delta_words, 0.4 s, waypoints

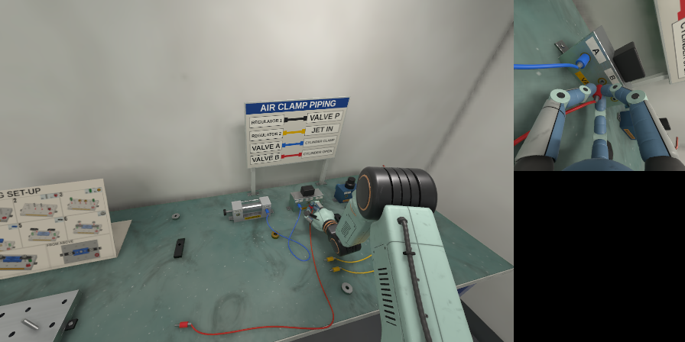R 252 628 645, -17 28 94, 84 -46 29, 9, tips 0 -14 147, 9 6 146, -11 8 147. Base. Head -13 33. Camera 1528, 0 55 83, 100 0 0

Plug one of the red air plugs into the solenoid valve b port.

R down 1 away 5 close 9t500507497i496498498m507494496 B500500500
